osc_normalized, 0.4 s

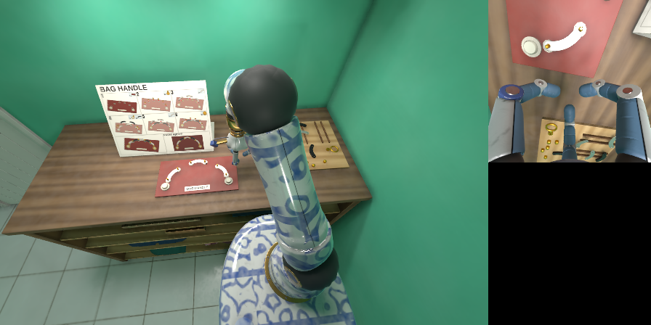R 480 119 67, 0 1 -100, 95 -31 0, 32, tips 0 -24 132, 21 12 133, -21 12 133. Base. Head -6 56. Camera 11 144 710, 56 -6 -82, -10 -99 0

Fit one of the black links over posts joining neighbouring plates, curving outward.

[0.075, -0.590, 0.003, 0.005, 0.002, 0.770, 0.54, 0.000, 0.000, 0.000, 0.000, 0.000, 0.000, 0.000, 0.000, 0.000, 0.000, 0.000, 0.000, 0.000, 0.000]
